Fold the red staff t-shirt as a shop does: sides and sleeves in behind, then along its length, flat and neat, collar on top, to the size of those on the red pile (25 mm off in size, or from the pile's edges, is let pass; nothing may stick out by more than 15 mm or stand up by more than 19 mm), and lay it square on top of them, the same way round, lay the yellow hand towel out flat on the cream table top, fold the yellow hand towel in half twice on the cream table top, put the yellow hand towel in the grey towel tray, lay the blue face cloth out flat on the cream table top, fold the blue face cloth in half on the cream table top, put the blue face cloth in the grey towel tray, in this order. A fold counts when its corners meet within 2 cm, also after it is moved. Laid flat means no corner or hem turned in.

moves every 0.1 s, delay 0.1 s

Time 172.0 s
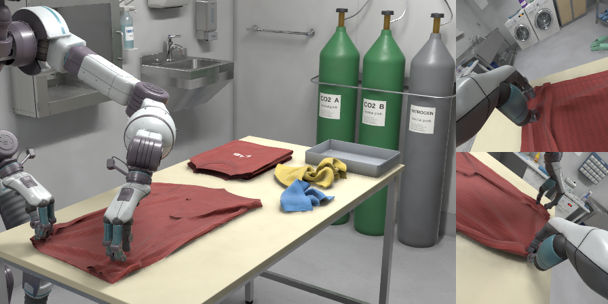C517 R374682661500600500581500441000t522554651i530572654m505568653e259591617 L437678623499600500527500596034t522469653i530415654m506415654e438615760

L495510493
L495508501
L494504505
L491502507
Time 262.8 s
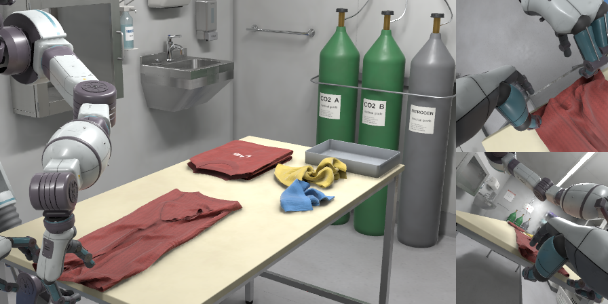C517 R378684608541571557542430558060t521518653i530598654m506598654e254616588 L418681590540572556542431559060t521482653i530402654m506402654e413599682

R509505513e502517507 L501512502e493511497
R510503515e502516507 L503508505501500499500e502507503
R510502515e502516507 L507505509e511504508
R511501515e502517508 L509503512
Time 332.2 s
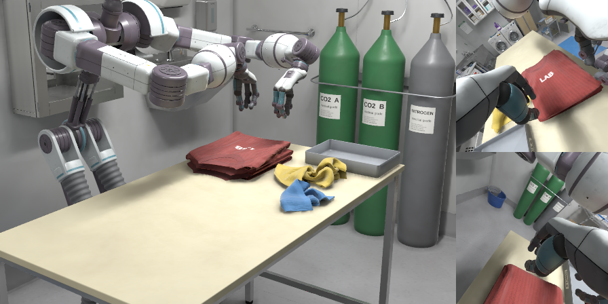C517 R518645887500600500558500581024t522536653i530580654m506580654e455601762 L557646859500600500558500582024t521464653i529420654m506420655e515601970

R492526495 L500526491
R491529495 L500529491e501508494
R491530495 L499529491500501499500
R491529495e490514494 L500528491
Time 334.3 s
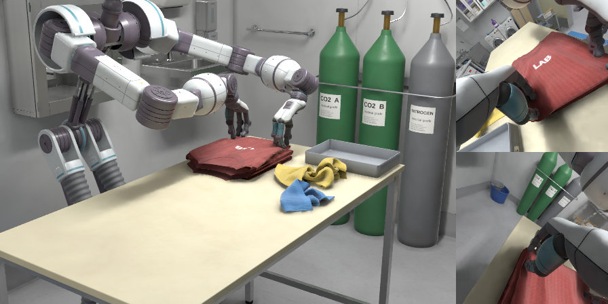C517 R511673883500600500558500581024t522536653i530580655m506580654e446618758 L556673852500600500559500581024t521464653i529420654m506420655e515612963

L500503501
Lm500499500
hold
R500500500m500500501 L501501500i501500500
Rt500500501
hold
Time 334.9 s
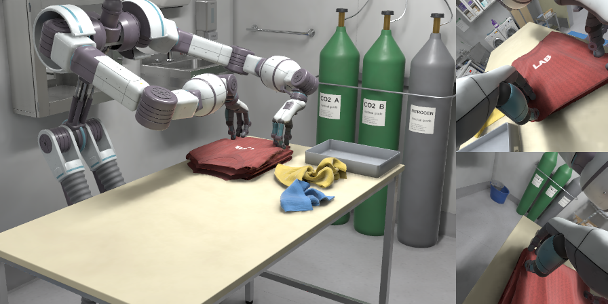C517 R511674883500600500558500581024t521536653i530581655m506581655e446618758 L556673852500600500559500581024t521464653i530420654m506420654e515612963

L500501501
Ri500499500 Li500500501
Lt500500501
Rm499500500
Rt500499499
R500502500
R500503500 L501503500i500499500
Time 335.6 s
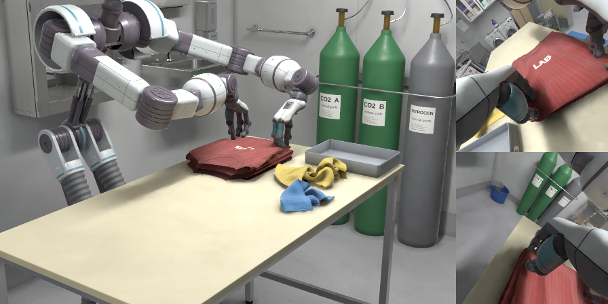C517 R511673883500600500558500581024t521536654i530580655m505580655e446618758 L556673852500600500558500581024t521464654i530420655m506420654e515612963

R500504500 L501504500
R501504499m501500499 L500505501t501501499
R501504499i499499500
Li500499500
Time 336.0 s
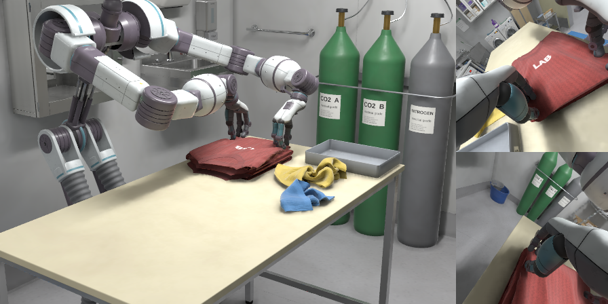C517 R511674883500600500558499581025t521535653i530580655m505580654e446618758 L556674852500600500559500581023t521464654i530420655m506420654e515612963

R500504499 L501505501
R500505499t500504499i501496499m500499500 L501506501
Rt501507499i501494499m500498500 Li500499500m500500501
Rt501508499
R501505500i500495499m500498500
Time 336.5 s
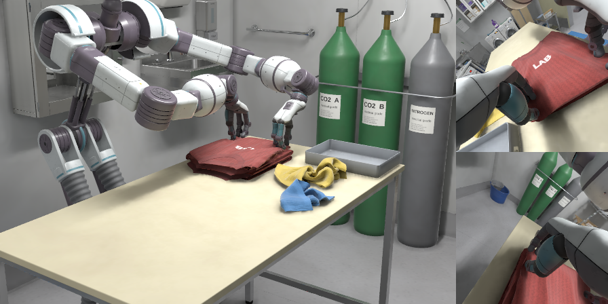C517 R510674883500600500558499581022t521537652i530579654m506580654e445619758 L556674852500600499559500581024t521465653i530420654m506420654e515613963

Rt500503499 L500506501
R500505499t500501500i500497499 Lt500500501
Rt500499500i500499499 L501506501
Ri500499500 Lm500499500
Rt500498501i500499500m500500501
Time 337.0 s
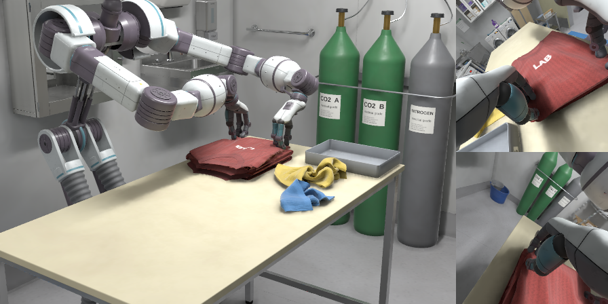C517 R510674883500600501558499581017t521540652i530577654m506578653e445619758 L556674852500600499559500581024t521464654i530420654m506420655e515613963

R501506499i500499500 Li500498501
Rt500498501
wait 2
Lt501501500
R500504499 L501505501
R500500499 L501501500
R501494498 L501494500
R501484498 L501485500501499500500m500500499
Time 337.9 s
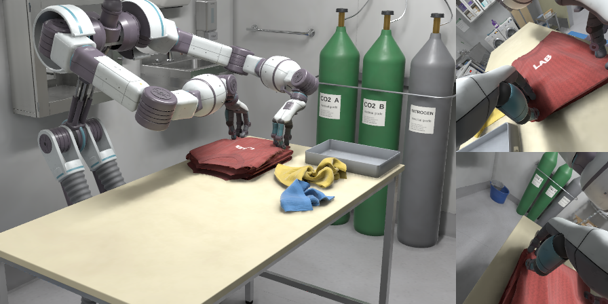C517 R510674883500600500558500581018t521539653i530577654m506578654e446618758 L556673852500600500559500581024t522464653i530420655m506419655e515612963

R500476499 L501477500
R499472500499501501500 L500472500i500501500
R500472500t500497500i500504500m500502500 L500472500t499500500m500500501
R501472500e506482498 L501474500501500501500
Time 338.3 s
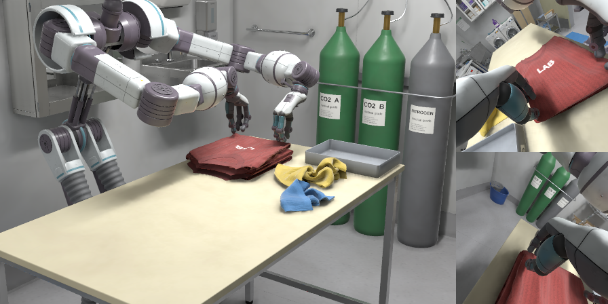C517 R511665882500600500559500581019t521538653i530577654m506578654e447614758 L557665852500600500558500582025t522465654i530419655m506420654e515610964

R500478500e505484498 L501478499
R501483500 L500484499
R500490500 L500490500
L500496500
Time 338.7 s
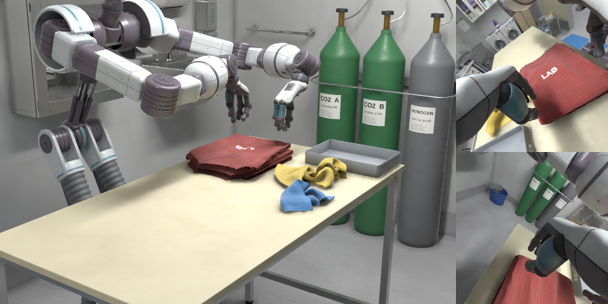C517 R511655882499600499559501581024t521535653i530580654m506580654e449608757 L557655852500600501558499582025t521465654i530420655m506419655e517607964

hold
hold
hold
R499498495500501500500t500497500i500503500m500504500 L500500500t500501500i500498500m500498500
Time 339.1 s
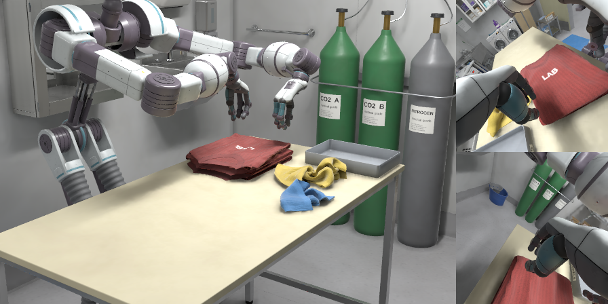C517 R511654882499600499559501581024t521535653i530581654m506580654e450607757 L557654852500600501558499582025t521465654i530420655m506419655e517607963

R497496490500503500500t500493500i500507500m500507500 L501499499500498500500t500505500i500495500m500495500
R495493483500505500500t501490500i500509500m500510500 L503498498500496500500t500508500i500492500m500492500
R493490476501506500500 L504498497500495500500t500508500i500492500m500492500
R492487468501508500500t500496500 L505497496500494500500
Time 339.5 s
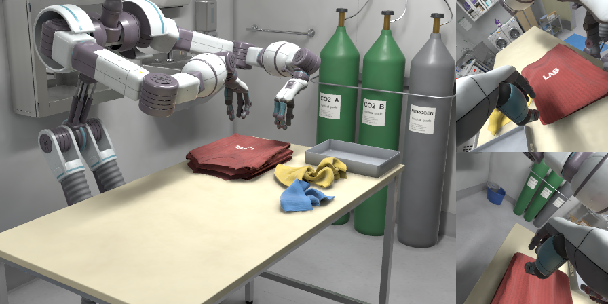C517 R510652878499600499562501578038t521529653i530587654m506587654e447607754 L558653851499600501556499583034t521469654i530415655m506415655e517607963

R491487464500510500500e479492472 L506496496500492500500
R491486461500512500500e478490471 L507496496500491500500
R491485460500512500500 L508495495500490499500e500495503
R492487458500512500500 L508495494500489499500e500494503
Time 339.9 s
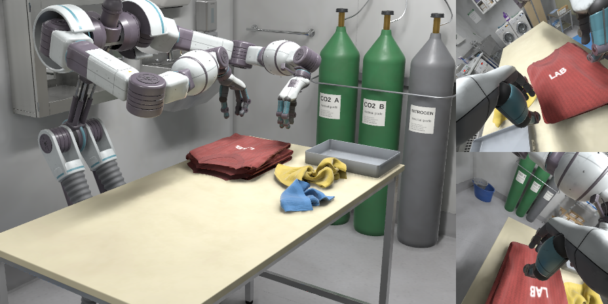C517 R506646863500600500573500568045t521525653i530590654m506591654e438604741 L560652850499600501546500589044t521474654i530410655m506409655e517606964

R494487459500512500500 L510493494499488499500
R495491462500512501500 L510495494500487500500
R498493464499511501500 L511494493500486500500
R503496466499511500500 L512493493499486499500
